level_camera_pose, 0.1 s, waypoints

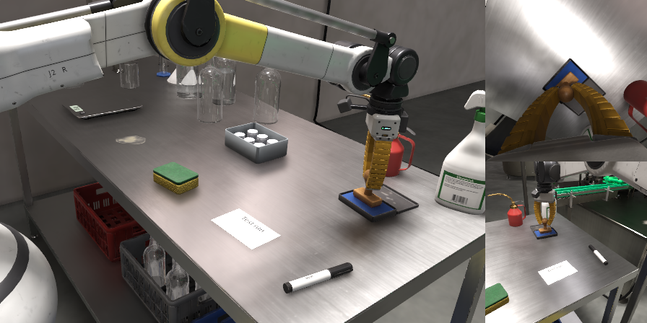R 299 460 891, 1 100 1, 9 -1 100, 22. Camera 522, 2 43 90, 100 -4 0
R575615473501600501509499600022

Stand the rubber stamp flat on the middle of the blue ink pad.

R575616473501600501509499600000
